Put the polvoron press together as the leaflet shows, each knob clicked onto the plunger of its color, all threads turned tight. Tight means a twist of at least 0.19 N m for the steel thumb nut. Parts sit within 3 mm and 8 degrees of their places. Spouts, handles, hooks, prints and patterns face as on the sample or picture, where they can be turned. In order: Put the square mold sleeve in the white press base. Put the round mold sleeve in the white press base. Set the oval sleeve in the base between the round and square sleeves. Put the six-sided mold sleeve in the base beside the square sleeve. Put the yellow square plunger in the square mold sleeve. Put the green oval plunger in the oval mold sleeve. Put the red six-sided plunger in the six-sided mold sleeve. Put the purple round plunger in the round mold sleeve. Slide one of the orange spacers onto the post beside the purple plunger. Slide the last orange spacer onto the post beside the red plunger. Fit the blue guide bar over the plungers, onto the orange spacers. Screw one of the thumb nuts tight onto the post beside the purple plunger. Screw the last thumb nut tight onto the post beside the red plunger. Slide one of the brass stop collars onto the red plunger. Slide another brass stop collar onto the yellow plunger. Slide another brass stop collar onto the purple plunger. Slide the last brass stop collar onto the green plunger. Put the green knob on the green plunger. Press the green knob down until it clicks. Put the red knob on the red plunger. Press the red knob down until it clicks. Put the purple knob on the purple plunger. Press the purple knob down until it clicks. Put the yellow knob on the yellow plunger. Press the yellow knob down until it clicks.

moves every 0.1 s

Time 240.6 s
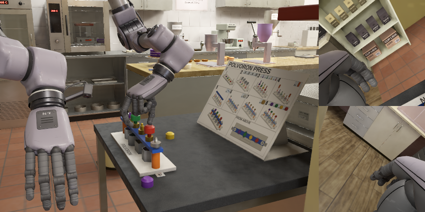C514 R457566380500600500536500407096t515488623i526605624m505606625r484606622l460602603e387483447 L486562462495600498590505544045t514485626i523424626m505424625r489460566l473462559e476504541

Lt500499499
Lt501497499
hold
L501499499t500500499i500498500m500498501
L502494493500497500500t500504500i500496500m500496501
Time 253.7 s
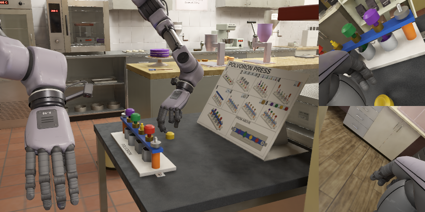C514 R457566380500600500536500407096t515488623i526605624m505606625r484606622l460602603e387482447 L510586519500600500569500572052t515487625i524420626m505420626r489460566l473462559e493478576

L500512500t500495500i500505500m500506500
L500514500t500495500
L500512500t500495500i500505500m500506500
L500509500t500496500i499505500m500506500
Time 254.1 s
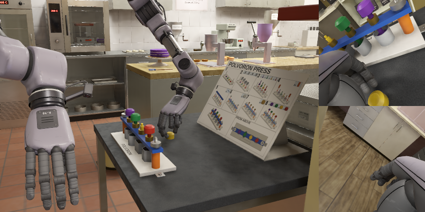C514 R457566380500600500536500407096t515488623i526605624m505606625r484606622l460602603e387482447 L510591519500600500569500572039t515481625i523426626m505427626r489460566l473462559e490483573

L500507500t500496500i499505500m500506500
Lt500496500i499506500m500506500
Lt500495500i499506500m500506500
L500500500t500495500i499506500m500506500
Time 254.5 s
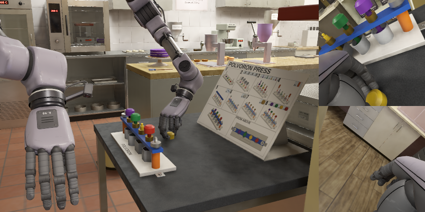C514 R457566380500600500536500407096t515488623i526605624m505606625r484606622l460602603e387482447 L510592519500600500569500572028t515477625i522433626m505434626r489460566l473462559e489485571

Lt500498500i499506500m500506500
Lt500494498i500503499m500503498
Lt501485496i500506498m500506497r500500498l500500498
Lt502476493i499509497m500509496r500500497
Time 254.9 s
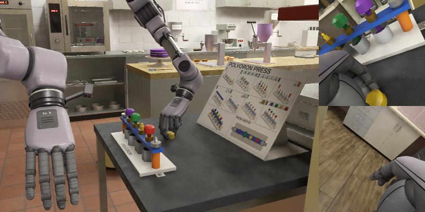C514 R457566380500600500536500407096t515488623i526605624m505606625r484606622l460602603e387482447 L510593519500600500569500572025t515475624i522434625m505436625r489460564l473462558e489485571

Lt502475493i499511497m500511496l500500497
L500498499i499512496m500511495r500500497
L498487497m500512495r500500497l500500498
L496474492l500500498
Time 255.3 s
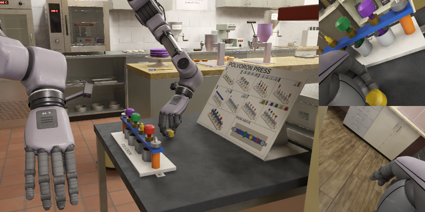C514 R457566380500600500536500407096t515488623i526605624m505606625r484606622l460602603e387482447 L509589518500600500569500572024t515475624i522435625m505436625r489460561l473462555e490483573

L490464483r500499497l500500498
L483460474
L478461466r500499497l500499498
L476465462
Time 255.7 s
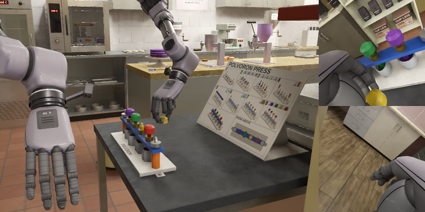C514 R457566380500600500536500407096t515488623i526605624m505606625r484606622l460602603e387482447 L503574509500600500569499572024t515475624i522435625m505436625r488458558l473462553e495473579

L476471460
L475474459r500499499l500499499
L473478456
L474486459
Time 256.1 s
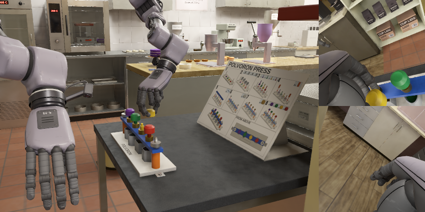C514 R457566380500600500536500407096t515488623i526605624m505606625r484606622l460602603e387482447 L491562489500600500569500572024t515475624i522435625m505436625r488457556l472461552e490480576

L480497467
L487506478
L494507489
L497503496
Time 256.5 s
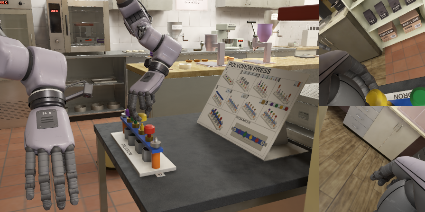C514 R457566380500600500536500407096t515488623i526605624m505606625r484606622l460602603e387482447 L486564480500600500569500572024t515475624i522435625m505436625r488457556l472461552e479493569

hold
hold
hold
L501501501501500500500
L502503502
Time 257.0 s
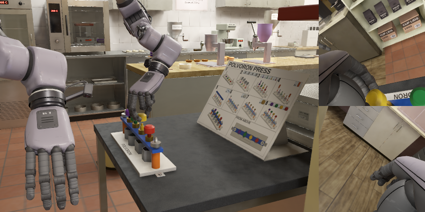C514 R457566380500600500536500407096t515488623i526605624m505606625r484606622l460602603e387482447 L486564481500600501569500572024t515475624i522435625m505436625r488457556l472461552e479493569

L501505502
L500506501
L500505500
L500504499
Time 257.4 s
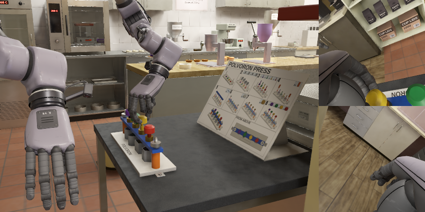C514 R457566380500600500536500407096t515488623i526605624m505606625r484606622l460602603e387482447 L486566481500600501569499572024t515475624i522435625m505436625r488457556l472461552e478494568

L500504500
L500505500
L500505500
L500504500
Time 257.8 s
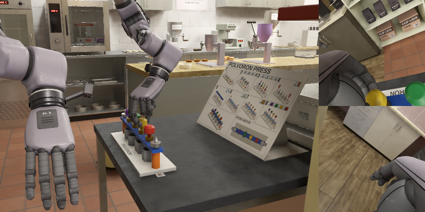C514 R457566380500600500536500407096t515488623i526605624m505606625r484606622l460602603e387482447 L486568481500600501569499572024t515475624i522435625m505436625r488457556l472461552e476495567

hold
L500502500
L500500500
hold
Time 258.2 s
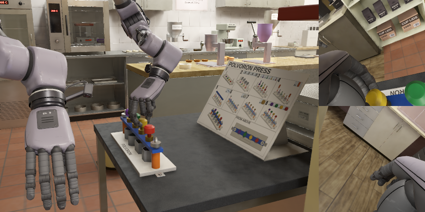C514 R457566380500600500536500407096t515488623i526605624m505606625r484606622l460602603e387482447 L486568481500600501569499572024t515475624i522435625m505437625r488457556l472461552e476495567

hold
hold
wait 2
L500500500t501488497i500506499m500505498
L500499500t501500500i500501500m500501500
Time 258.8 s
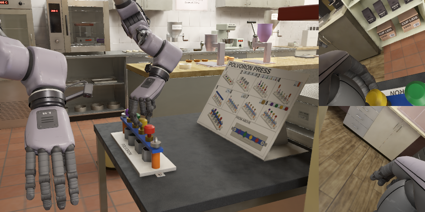C514 R457566380500600500536500407096t515488623i526605624m505606625r484606622l460602603e387482447 L486568481500600501569499572025t515475624i522434625m505436625r488457556l472461552e476495567

Lt500501500i500499500m500499500
hold
Lt499500500i500499500m500499500
Li500499500m500499500
Lt500504500i500495500m500495500
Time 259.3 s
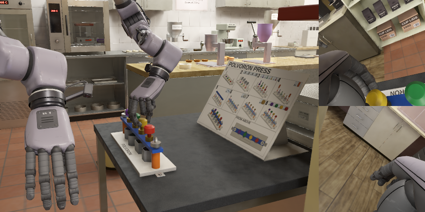C514 R457566380500600500536500407096t515488623i526605624m505606625r484606622l460602603e387482447 L486568481500600501569499572029t515478625i522433625m505434626r488457556l472461552e477495567

L500499500t500507499i501491499m500488499r500502505l500501504
L500495500t500506500i501493500m500490500r500501505
L500490500t500502500m500495500r500501505l500501505
L499487499500500501500r500501505l500501504
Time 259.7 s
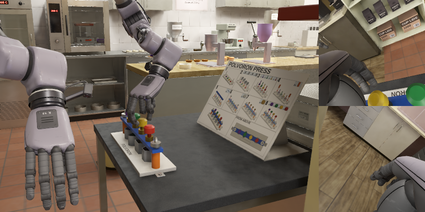C514 R457566380500600500536500407096t515488623i526605624m505606625r484606622l460602603e387482447 L486566481500600501569499572044t515484624i523425625m505424625r488459561l473462556e478494568

L497487497r500501505l500501503
L493490493498500502500
L490495489496500502500l500500501
L489499488496500503500
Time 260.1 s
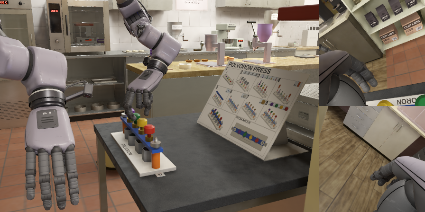C514 R457566380500600500536500407096t515488623i526605624m505606625r484606622l460602603e387482447 L484562479498600499569502572043t515483624i523424625m505424625r489460566l473463559e478494568

L490501489497500503500
L494501493
hold
hold
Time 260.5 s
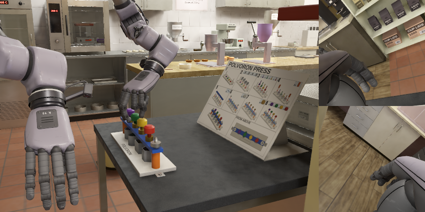C514 R457566380500600500536500407096t515488623i526605624m505606625r484606622l460602603e387482447 L481562475495600495569507572043t515483624i523424625m505424625r489460566l473462559e475496566

hold
L501502500
L501503501
L500505501
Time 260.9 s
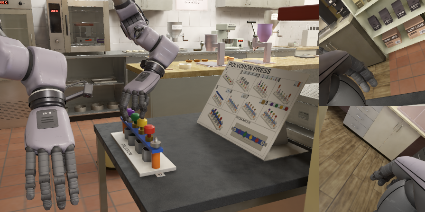C514 R457566380500600500536500407096t515488623i526605624m505606625r484606622l460602603e387482447 L481562475495600495569507572043t515483624i523424625m505424625r489460566l473462559e475496566

L499507502
L499510502
L498512503
L498514504
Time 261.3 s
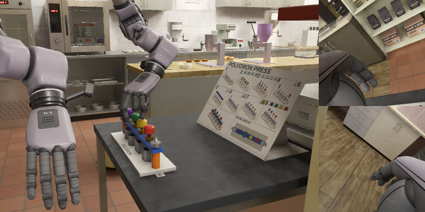C514 R457565380500600500536500407096t515488623i526605624m505606625r484606622l460602603e387482447 L481563475496600496569506572041t515481624i523424625m505424625r489460566l473462559e474497566

L497516504499500501500
L496516504
L496515503t500504502
L497511502
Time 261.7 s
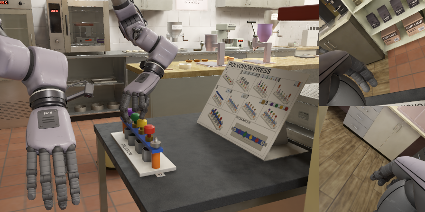C514 R457566380500600500536500407096t515488623i526605624m505606625r484606622l460602603e387482447 L482563476498600497569504572040t515480623i523424625m505424625r489460566l473462559e473497566

L498506501t500505503
L498500501
L499495500t500505502
L500495500
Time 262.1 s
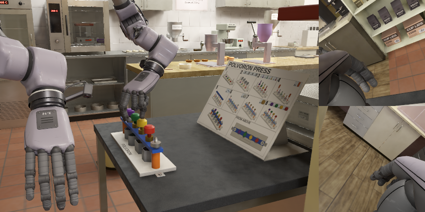C514 R457566380500600500536500407096t515488623i526605624m505606625r484606622l460602603e387483447 L481562475496600496569506572045t515485626i523424625m505424625r489460566l473462559e475496566

Lt500500499
Lt500497499
Lt500497499
L499498500t500500499i500499500m500499500
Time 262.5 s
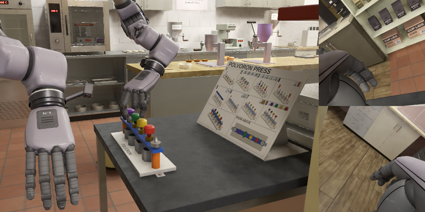C514 R457566380500600500536500407096t515488623i526605624m505606625r484606622l460602603e387482447 L481561475495600495569507572043t515483625i523424625m505424625r489460566l473462559e476495567

L496489502501500499500t500504499i500495500m500495500
L491477505t500508500i501492500m500492500
L486465507502500498500t500507500i501493500m500493500
L483459509503500497500
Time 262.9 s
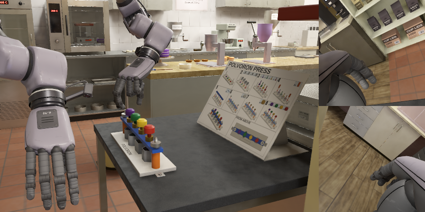C514 R457566380500600500536500407096t515488623i526605624m505606625r484606622l460602603e387482447 L477550478498600497569503572058t515490625i524417625m505416625r489460566l473462559e478492571

L484463508503500498500
L488472506502500499500
L493484503
hold
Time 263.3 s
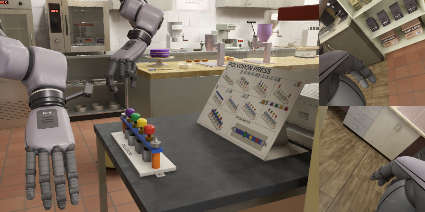C514 R457566380500600500536500407096t515488623i526605624m505606625r484606622l460602603e387482447 L473540480500600500569500572060t515491624i524416625m505416625r489460566l473462559e481487576

L500500500501500500500
hold
hold
hold
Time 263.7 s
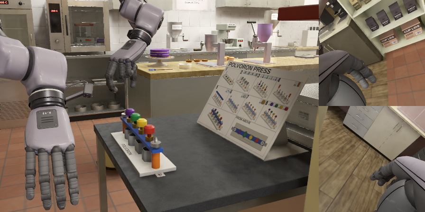C514 R457566380500600500536500407096t515488623i526605624m505606625r484606622l460602603e387482447 L473540480500600500569500572060t515491624i524416625m505416625r489460566l473462559e481488575

hold
hold
hold
hold
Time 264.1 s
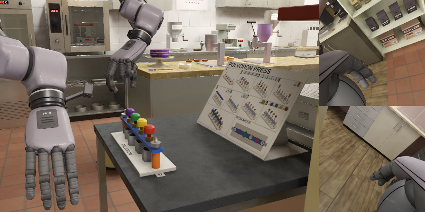C514 R457566380500600500536500407096t515488623i526605624m505606625r484606622l460602603e387482447 L473540480500600500569500572060t515491624i524416625m505416625r489460566l473462559e481488575

hold
hold
hold
hold
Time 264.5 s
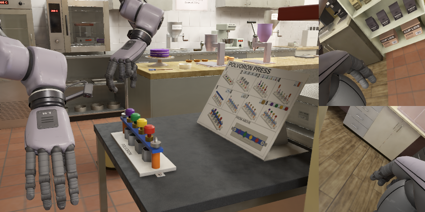C514 R457566380500600500536500407096t515488623i526605624m505606625r484606622l460602603e387482447 L473540480500600500569500572060t515491624i524416625m505416625r489460566l473462559e481488575

done
